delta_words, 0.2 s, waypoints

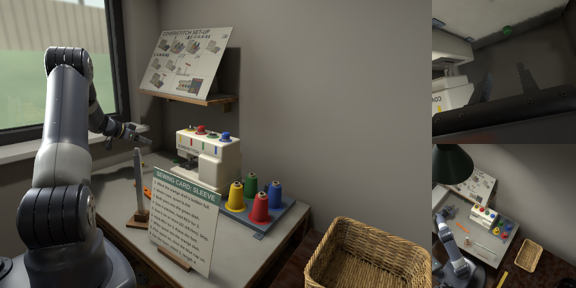R -301 360 1027, 65 50 58, -67 1 74, 46. Base. Camera 520, 1 33 94, 100 -4 0

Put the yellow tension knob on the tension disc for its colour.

R left 29 down 33 away 26 tipnear 2 ccw 4 tipleft 3 B500500500
